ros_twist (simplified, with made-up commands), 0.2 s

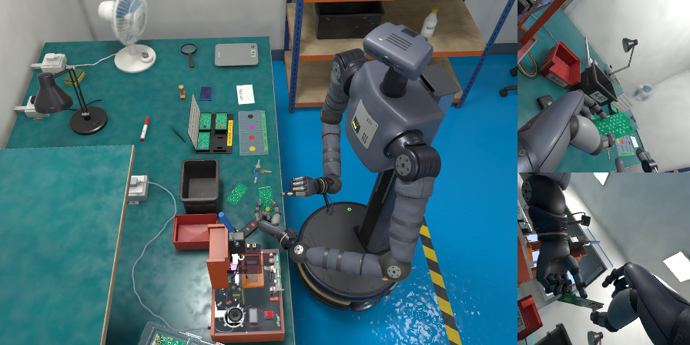R 386 2 165, 97 -23 -8, 18 50 85, 32, tips 15 15 124, 16 79 126, 6 44 69, -10 40 61, -22 40 55. L 456 13 147, -28 -96 3, -95 28 15, 18, tips 15 -24 124, 15 -70 125, 6 -45 63, -10 -42 56, -22 -41 51. Base. Camera 758 838 1542, -19 -56 -81, -95 32 0

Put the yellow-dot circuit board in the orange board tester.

right_twist: {linear: {x: -0.061, y: 0.021, z: 0.003}, angular: {x: 0.09, y: 0.04, z: -0.06}}
right_gripper: {position: 0.037}
right_thumb: {thumb_x: 0.000, thumb_y: 0.000, thumb_z: 0.000}
right_index: {index_x: 0.000, index_y: 0.000, index_z: 0.000}
right_middle: {middle_x: 0.000, middle_y: -0.001, middle_z: 0.014}
right_ring: {ring_x: 0.001, ring_y: -0.001, ring_z: 0.007}
right_little: {little_x: -0.002, little_y: 0.000, little_z: 0.006}
left_twist: {linear: {x: -0.008, y: 0.115, z: 0.066}, angular: {x: 0.29, y: -0.21, z: 0.00}}
left_gripper: {position: 0.003}
left_thumb: {thumb_x: 0.000, thumb_y: 0.000, thumb_z: 0.000}
left_index: {index_x: 0.000, index_y: 0.000, index_z: 0.000}
left_middle: {middle_x: 0.000, middle_y: 0.000, middle_z: 0.000}
left_ring: {ring_x: 0.000, ring_y: 0.000, ring_z: 0.000}
left_little: {little_x: 0.000, little_y: 0.000, little_z: 0.000}
cmd_vel: {linear: {x: 0.000, y: 0.000}, angular: {z: 0.00}}
